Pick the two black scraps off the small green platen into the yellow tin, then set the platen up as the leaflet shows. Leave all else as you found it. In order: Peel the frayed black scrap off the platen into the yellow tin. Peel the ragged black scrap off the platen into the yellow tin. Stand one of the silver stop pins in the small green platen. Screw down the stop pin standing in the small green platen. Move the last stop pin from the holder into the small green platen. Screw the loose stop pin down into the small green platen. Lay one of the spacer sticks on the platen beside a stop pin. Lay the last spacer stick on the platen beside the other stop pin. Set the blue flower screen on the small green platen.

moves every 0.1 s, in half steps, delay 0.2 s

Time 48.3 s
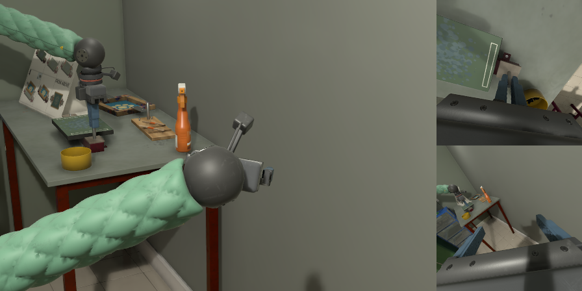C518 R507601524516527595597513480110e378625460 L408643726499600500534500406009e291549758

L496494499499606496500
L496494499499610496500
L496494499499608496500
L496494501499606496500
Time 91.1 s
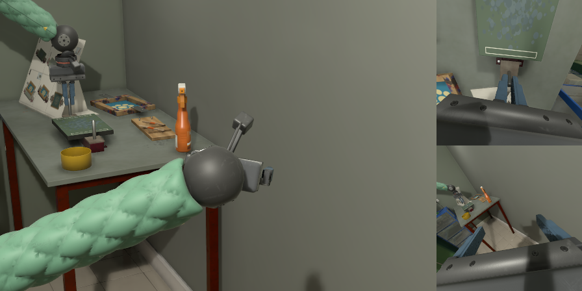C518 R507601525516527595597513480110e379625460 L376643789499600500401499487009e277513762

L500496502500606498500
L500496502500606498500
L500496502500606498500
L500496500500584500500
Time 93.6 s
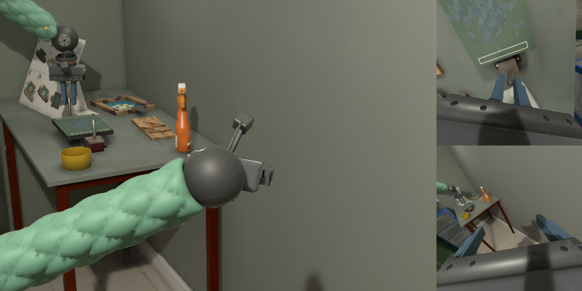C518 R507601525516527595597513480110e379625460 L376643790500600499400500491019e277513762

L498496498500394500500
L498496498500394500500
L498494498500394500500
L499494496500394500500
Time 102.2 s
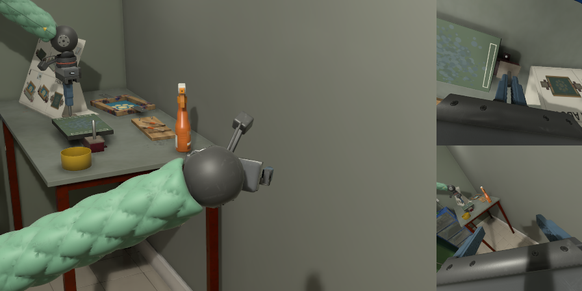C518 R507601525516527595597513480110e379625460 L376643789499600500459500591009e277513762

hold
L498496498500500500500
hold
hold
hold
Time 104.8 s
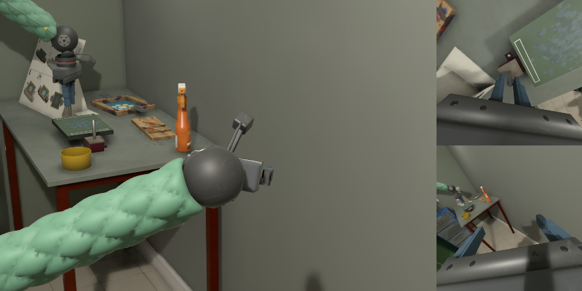C518 R507601525516527595597513480110e379625460 L376643790500600499489499401019e277513762

L497494496500394502500
L497496496500416500500
L498496498500456500500
hold
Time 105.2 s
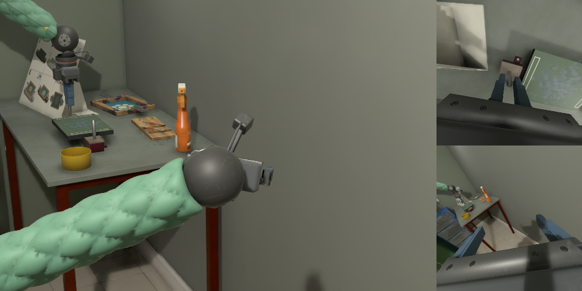C518 R507601525516527595597513480110e379625460 L376643790500600499563500422019e277513762

hold
hold
L498496498502546500481
L498496498502590498500
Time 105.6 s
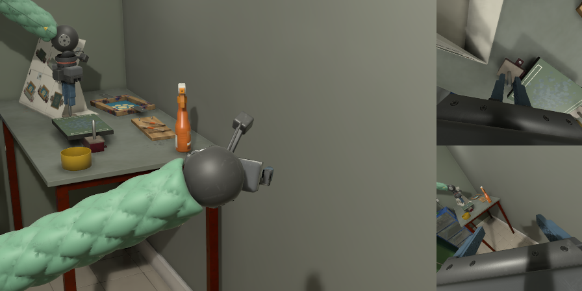C518 R507601525516527595597513480110e379625460 L376643790500600499571500430019e277513762

L497496496500604498500
L498496498500606500500
L498496498500604500500
L498496498500604500500
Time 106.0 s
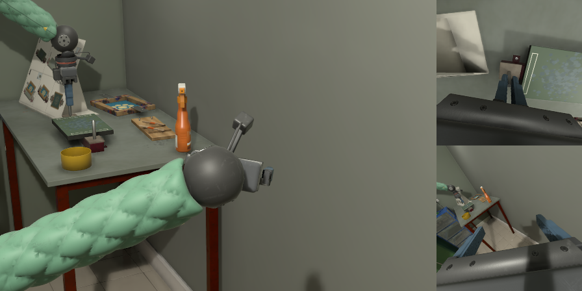C518 R507601524516527595597513480110e379625460 L376643790500600500516500401009e277513762

L498496500500606500500
L498496500500606498500
L498496500500604498500
L498496500500604498500
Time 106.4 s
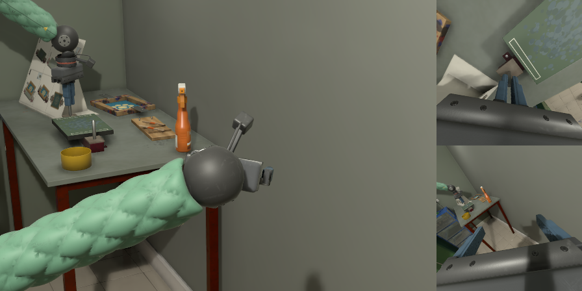C518 R507601524516527595597513480110e379625460 L376643789499600500440499420009e277513762

L498496500500608498500
L498496500500604498500
L498496500500606498500
L498496500500606498500
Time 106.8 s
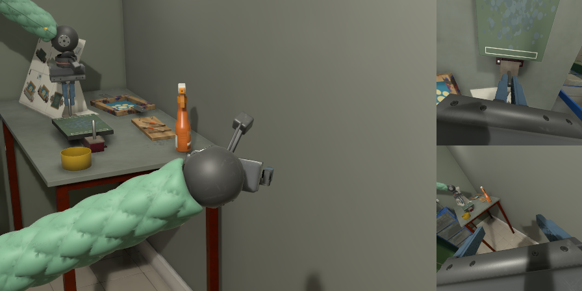C518 R507601525516527595597513480110e379625460 L376643789499600500401499487009e277513762

L500496500500606498500
L500496500500588498500
L500496500500560498500
L500496500500540500500
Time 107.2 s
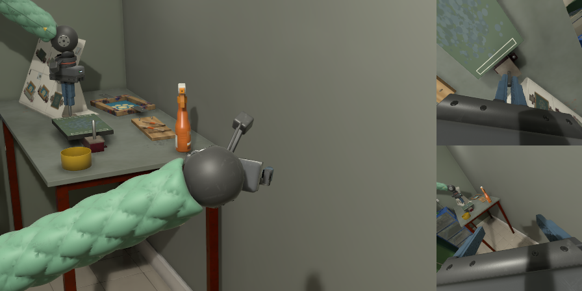C518 R507601525516527595597513480110e379625460 L376643789499600500421500561009e277513762

L500496500500534500500
L500496500500534498500
L500496500500536498500
L500496500500532500500
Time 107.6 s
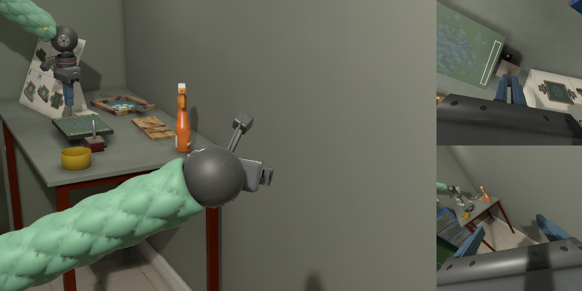C518 R507601525516527595597513480110e379625460 L376643789499600500444500583009e277513762

L500496500500518500500
hold
hold
L498496498500500500500
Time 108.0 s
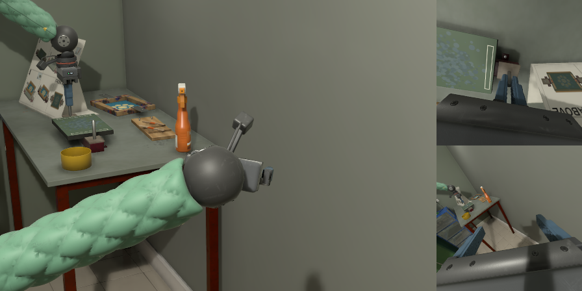C518 R507601525516527595597513480110e379625460 L376643789499600500460500592009e277513762

hold
hold
hold
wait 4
L500496498500454500510
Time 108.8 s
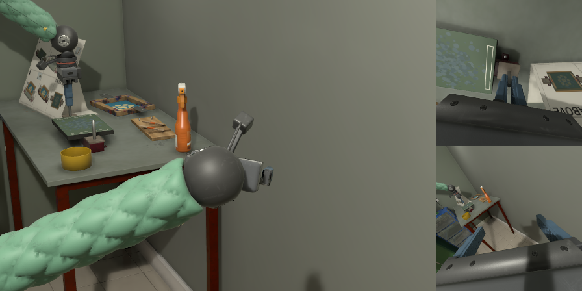C518 R507601525516527595597513480110e379625460 L376643789499600500461500592009e277513762

L500496500500406500500
L500496500500394500500
L500496498500394500500
L500496498500394500500
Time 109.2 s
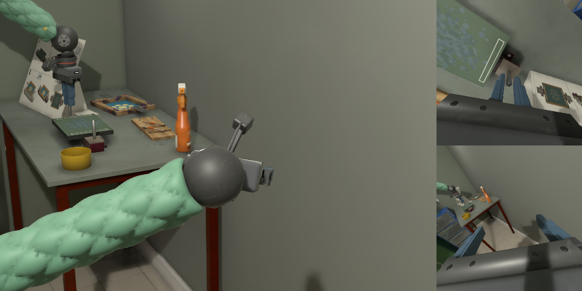C518 R507601525516527595597513480110e379625460 L376643790499600500419500558019e277513762

L498496498500394500500
L498496498500394500500
L497496496500394500500
L497496496500396500500
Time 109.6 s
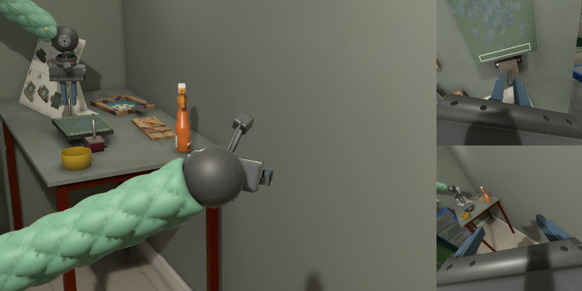C518 R507601525516527595597513480110e379625460 L376643790499600500402499481019e277514762

L498496498500394500500
L498496498500394500500
L498496498500396500500
L498496498500394500500
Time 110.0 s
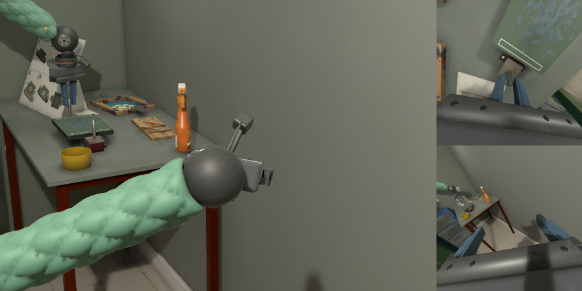C518 R507601525516527595597513480110e379625460 L376643790500600499445499417019e277513762

L500496498500394500500
L500494498500394502500
L498494498500396502500
L497496496500394500500
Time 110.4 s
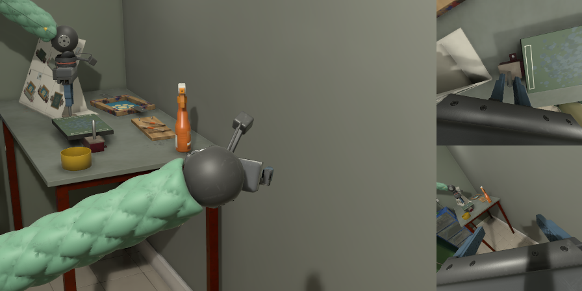C518 R507601525516527595597513480110e379625460 L376643790500600499521499402019e277514762

L497496496500418500500
L498496498500462500500
L498496498502490500500
hold
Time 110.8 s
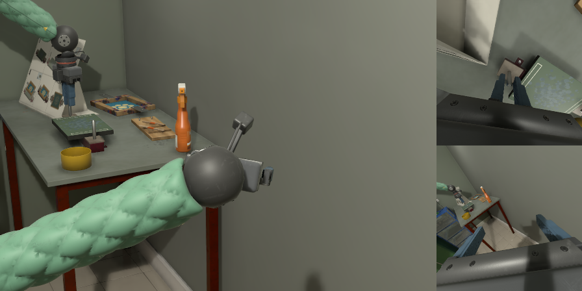C518 R507601525516527595597513480110e379625460 L376643790500600499571499429019e277513762

hold
hold
L500496498500546500481
L500496498500590500500
L498496498500604500500
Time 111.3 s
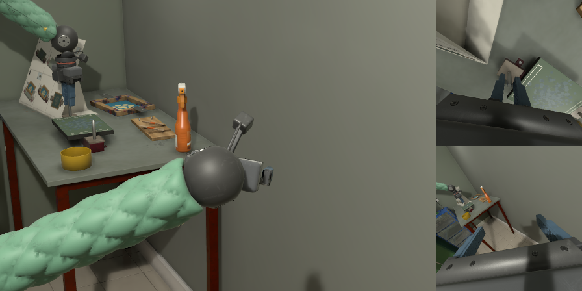C518 R507601525516527595597513480110e379625460 L376643790500600500568500427019e277513762

L498496498500604500500
L498496498500606498500
L498496498500608498500
L498496500500608498500
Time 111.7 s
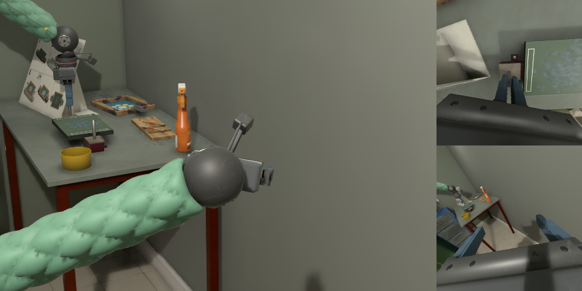C518 R507601524516527595597513480110e379625460 L376643789499600500497500400009e277514762

L498496500500606498500
L498496500500606498500
L498496500500606498500
L498496500500600498500
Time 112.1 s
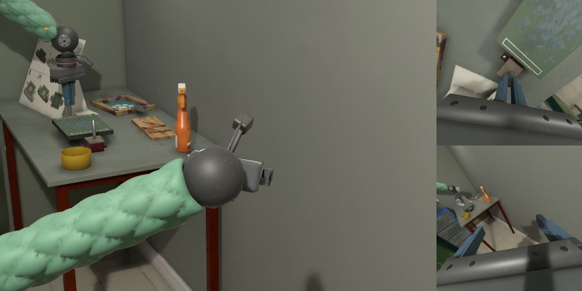C518 R507601524516527595597513480110e379625460 L376643789499600500426499433009e277514762

L498496500500576498500
L498496500500550498500
L498496502498538498500
L498496502498536500500
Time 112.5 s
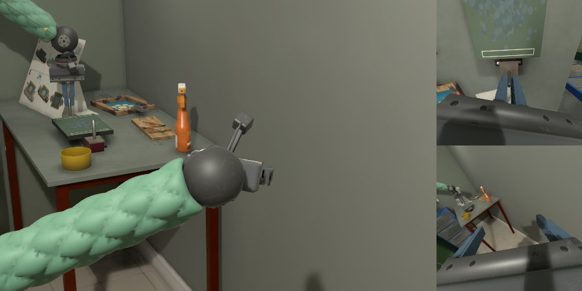C518 R507601525516527595597513480110e379625460 L376643789499600500400499492009e277513762

L498496502500536500500
L500496502500534498500
L500496502500550500500
L500496502500578500500
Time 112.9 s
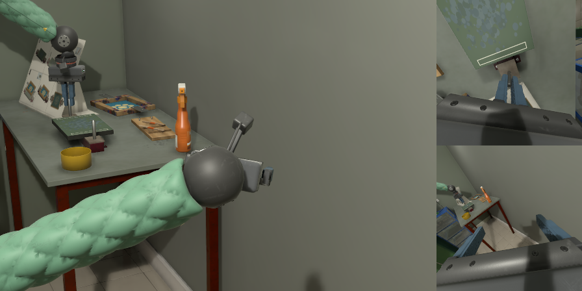C518 R507601524516527595597513480110e379625460 L376643789500600500402500520009e277513762

L500496502500598498500
L500496502500604498500
L500496502500596500500
L500496500500558500500
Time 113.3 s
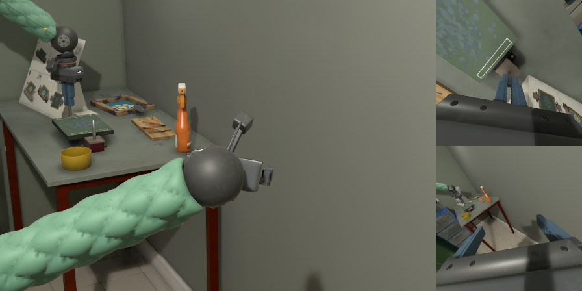C518 R507601525516527595597513480110e379625460 L376643789500600500424500565009e277513762

hold
hold
L498496498500500500500
hold
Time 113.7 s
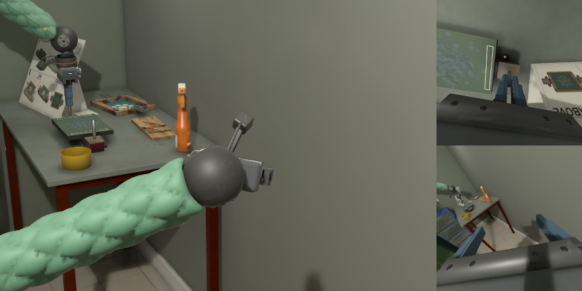C518 R507601525516527595597513480110e379625460 L376643789500600500461500592009e277513762

hold
hold
hold
hold
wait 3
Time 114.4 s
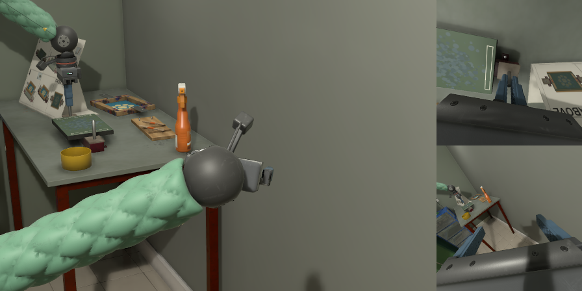C518 R507601525516527595597513480110e379625460 L376643789500600500461500592009e277513762

L500496498500452500510
L500496500500406500500
L500496500500392500500
L500496500500392500500
L500496498498392500500
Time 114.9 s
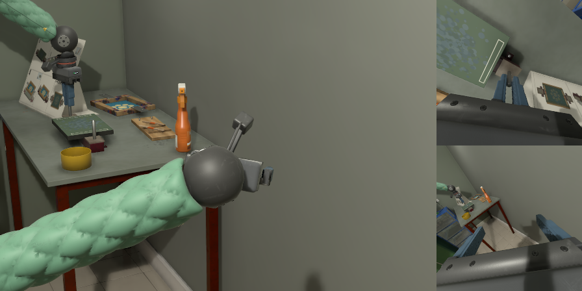C518 R507601525516527595597513480110e379625460 L376643790500600500419500558019e277513762

L498496498500394500500
L497496496500394500500
L497496496500394500500
L498496498500396500500
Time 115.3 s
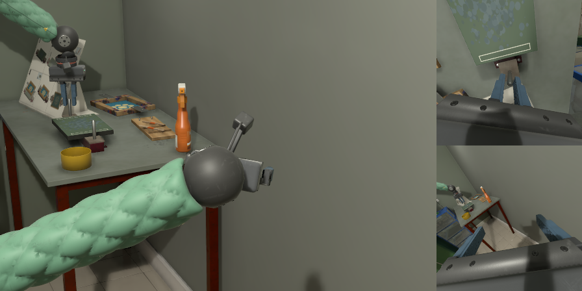C518 R507601525516527595597513480110e379625460 L376643790500600500402500481019e277513762

L498496498500396500500
L498496498500396500500
L498496498500396500500
L498494498500394500500
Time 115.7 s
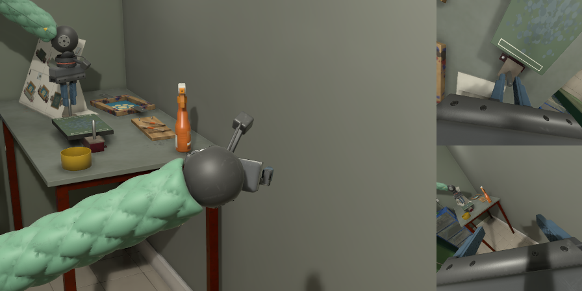C518 R507601525516527595597513480110e379625460 L376643790500600499445499417019e277513762

L500494498500394502500
L500496498500394502500
L497496496500396500500
L497496496500396500500
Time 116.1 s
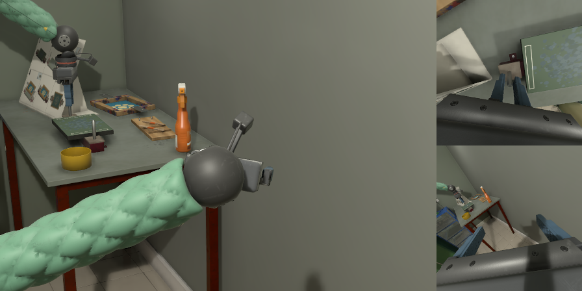C518 R507601525516527595597513480110e379625460 L376643790499600499522500402019e277514762

L498496498500418500500
L498496498500460500500
hold
hold
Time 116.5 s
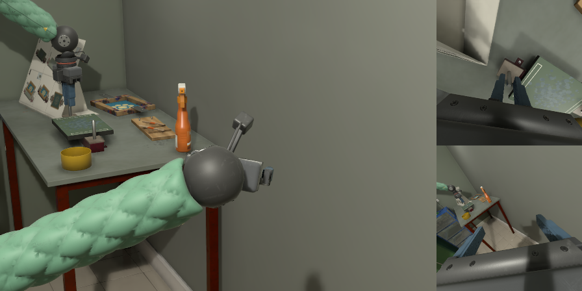C518 R507601525516527595597513480110e379625460 L376643790500600499571500429019e277513762

L500496498502544500481
L500496498502588500500
L498496498500604500500
L498496498500606500500
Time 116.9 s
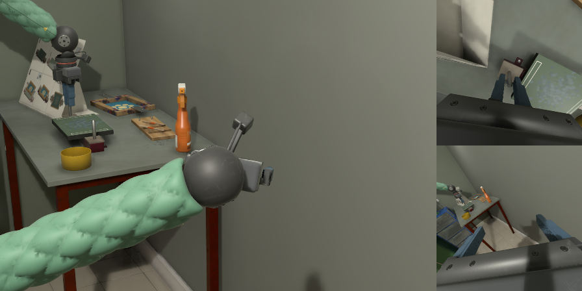C518 R507601525516527595597513480110e379625460 L376643790500600500545500411011e277514762

L498496498500604498500
L498496498500604498500
L498496500500608500500
L498496500500606498500
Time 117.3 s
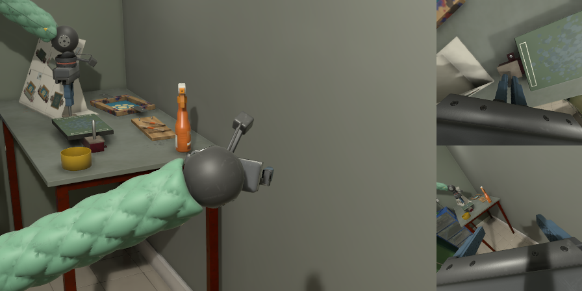C518 R507601524516527595597513480110e379625460 L376643789500600500467500406009e277514762

L498496500500606498500
L498496500500604498500
L498496500500606498500
L498496500500606498500
